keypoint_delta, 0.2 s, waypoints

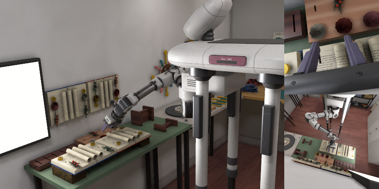R -229 597 1609, -53 72 45, 65 0 76, 47. Base. Camera 723, -1 25 97, 100 5 0

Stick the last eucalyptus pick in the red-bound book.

R503504570500500499500500499 B500500500
